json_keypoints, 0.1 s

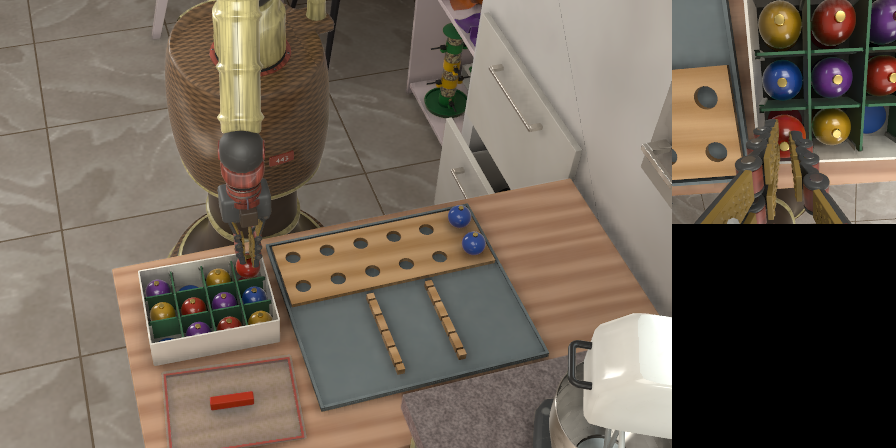R 508 -204 102, 0 0 -100, -20 -98 0, 10. Base. Camera 1717 -641 1557, -61 32 -73, 43 90 3
{"arm": {"points": [507.8, -205.0, 221.6, 510.4, -189.9, 101.6, 504.6, -218.9, 101.5]}, "base": [0.0, 0.0, 0.000]}

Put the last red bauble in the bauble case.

{"arm": {"points": [508.4, -205.1, 199.7, 511.0, -191.2, 79.8, 505.7, -217.9, 79.7]}, "base": [0.1, 0.1, 0.000]}
